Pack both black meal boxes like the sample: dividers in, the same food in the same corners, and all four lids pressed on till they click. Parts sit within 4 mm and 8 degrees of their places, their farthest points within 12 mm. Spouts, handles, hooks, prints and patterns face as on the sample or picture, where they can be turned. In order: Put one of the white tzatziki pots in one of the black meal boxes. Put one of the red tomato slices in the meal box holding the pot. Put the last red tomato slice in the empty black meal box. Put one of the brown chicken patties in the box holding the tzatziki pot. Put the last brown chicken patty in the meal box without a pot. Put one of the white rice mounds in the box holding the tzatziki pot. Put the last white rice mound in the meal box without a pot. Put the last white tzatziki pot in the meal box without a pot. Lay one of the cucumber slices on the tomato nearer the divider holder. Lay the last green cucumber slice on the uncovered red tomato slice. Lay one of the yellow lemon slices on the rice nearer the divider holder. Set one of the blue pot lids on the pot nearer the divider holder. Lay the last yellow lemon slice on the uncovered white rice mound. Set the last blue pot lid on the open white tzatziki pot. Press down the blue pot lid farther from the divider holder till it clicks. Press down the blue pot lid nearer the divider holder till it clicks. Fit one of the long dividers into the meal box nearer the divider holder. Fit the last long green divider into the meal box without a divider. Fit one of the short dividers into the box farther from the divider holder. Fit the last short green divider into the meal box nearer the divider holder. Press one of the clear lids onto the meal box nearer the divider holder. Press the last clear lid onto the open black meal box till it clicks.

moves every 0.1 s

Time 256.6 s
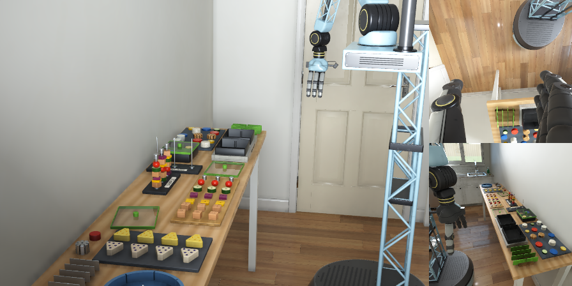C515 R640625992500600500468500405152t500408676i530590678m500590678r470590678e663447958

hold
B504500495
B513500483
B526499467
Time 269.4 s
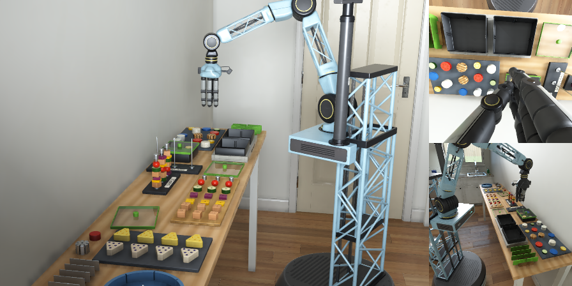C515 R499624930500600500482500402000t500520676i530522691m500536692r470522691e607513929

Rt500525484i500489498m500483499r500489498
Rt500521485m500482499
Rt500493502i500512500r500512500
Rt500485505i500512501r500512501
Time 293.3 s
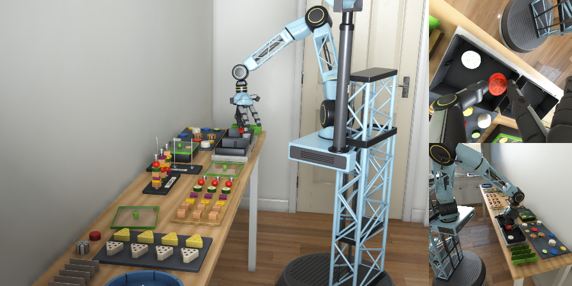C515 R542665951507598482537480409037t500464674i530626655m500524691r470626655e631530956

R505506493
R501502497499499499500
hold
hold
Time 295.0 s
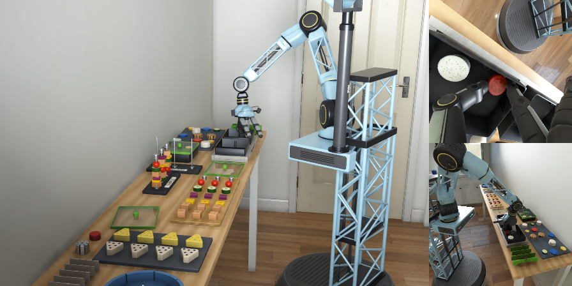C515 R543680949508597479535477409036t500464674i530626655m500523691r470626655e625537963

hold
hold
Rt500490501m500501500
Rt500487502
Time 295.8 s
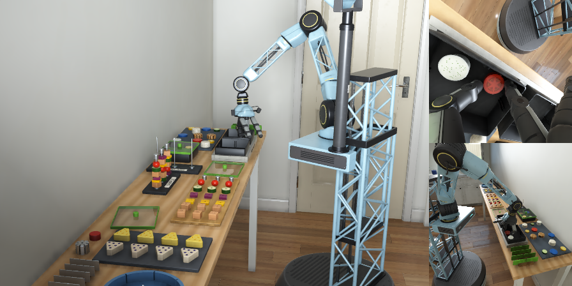C515 R543679949508598479535478409046t500449675i530626655m500519691r470626655e626536962

Rt500490499
hold
Rt500496498
Rt500502499
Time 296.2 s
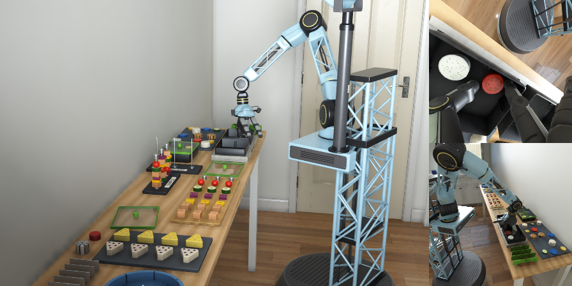C515 R543679949508598480535478409053t500443674i530626655m500519691r470626655e626536962

Rt500507499
Rt500511500
hold
Rt500504501
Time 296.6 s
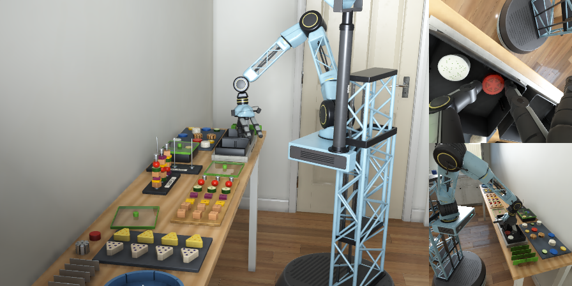C515 R543679949508597479535478409045t500451674i530626655m500519691r470626655e625537963

Rt500499502
Rt500497502
Rt500496502
Rt500492501
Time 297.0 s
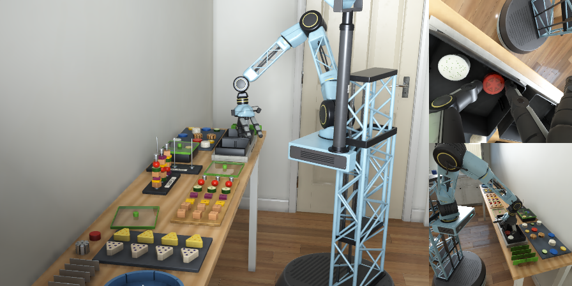C515 R543679949508597479535478409046t500450675i530626655m500519691r470626655e625536962

Rt500490500
Rt500490499
R500501501499500500500
R500500503496500498500t500494498
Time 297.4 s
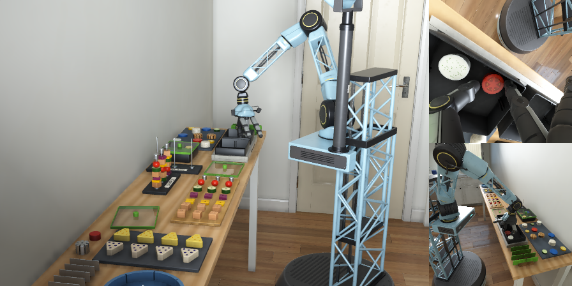C515 R543679949508598479535478409052t500443675i530626655m500519691r470626655e626536962

R500498504493500497500t500499499
R501498502494500498500t500504499
R503499498t500509500
R502500496t500509501
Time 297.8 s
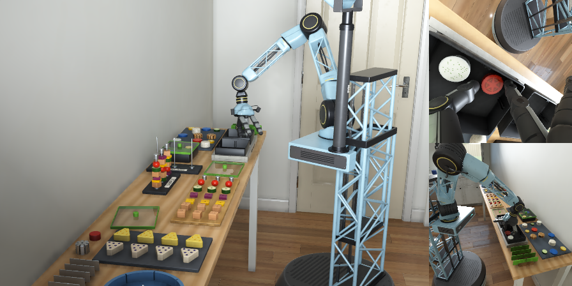C515 R544678949510596473535471411050t500445674i530626655m500519691r470626655e627540966

R501500497t500502502
Rt500497501
hold
Rt500496500
Rt500495501
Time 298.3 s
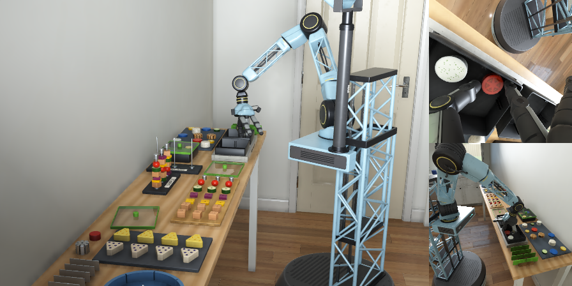C515 R544678948511596473534471411049t500446675i530626655m500519691r470626655e627539966

Rt500494501
R500501500t500494501
R500500500t500494501
R500491500
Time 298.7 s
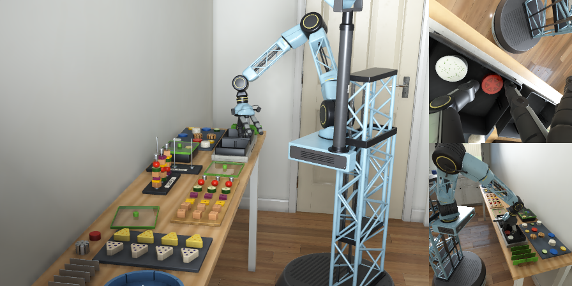C515 R544677948510596473534471411054t500442676i530626655m500519691r470626655e627539966

R499480500t500496500
R493468501500504500500t500501499
R483463504501510500500t500503499
R465475508502521501500
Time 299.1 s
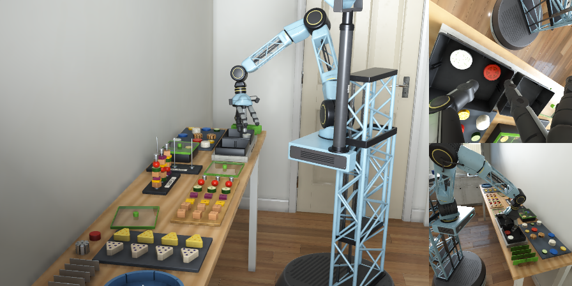C515 R538664950507596473524472407054t500442676i530626655m500519691r470626655e630533960

R449491512503530501500t500502500
R441501514503534500500
R440502513503534500500
R442502512504534500500
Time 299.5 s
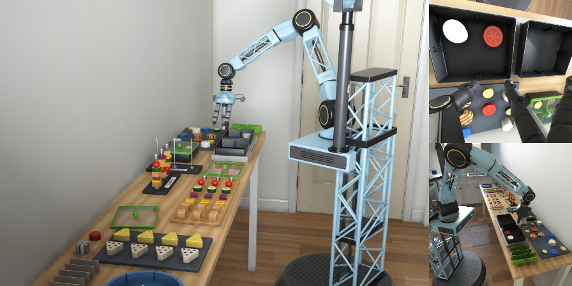C515 R513664955495597477476477406052t500443676i530626655m500519691r470626655e616534957

R443502513504534500500
R444502512504533500500
R446503512504532499500
R449508511503529499500
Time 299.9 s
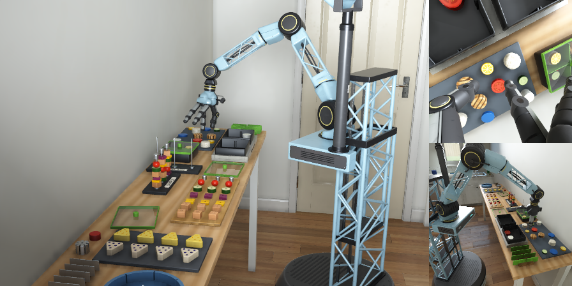C515 R489665961489598486433482428052t500443676i530626655m500519691r470626655e598538952

R454515510503526499500e460517494
R469520508503518499500
R486521503502508500500
R497515501501503501500
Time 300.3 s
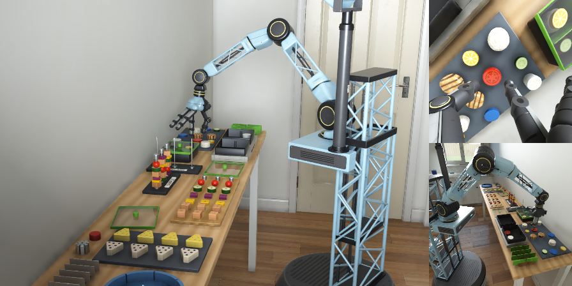C515 R478673963488599491419485444052t500443676i530626655m500519691r470626655e584545950

R500507500
hold
hold
hold
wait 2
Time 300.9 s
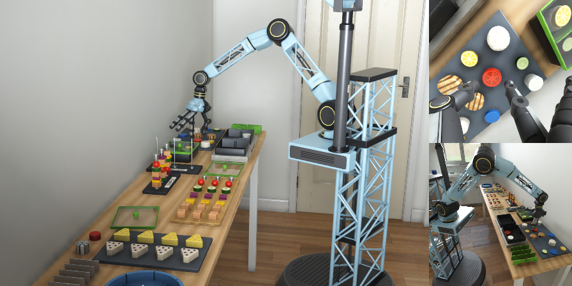C515 R478674963487599492419485444052t500443676i530626655m500519691r470626655e584545951

R500509500
R500518500499499500500
R500521500
R500516500
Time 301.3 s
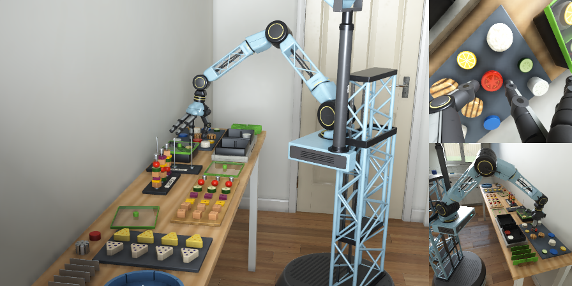C515 R478680963488599490419484444052t500443676i530626655m500519691r470626655e582548953

R500508499
R500503500
hold
R500502500500500501500
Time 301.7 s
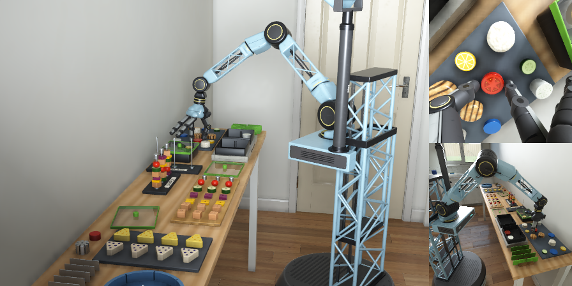C515 R478682963488599491419485443052t500444676i530626655m500519691r470626655e581549953

hold
hold
Rt500511500
Rt500512500
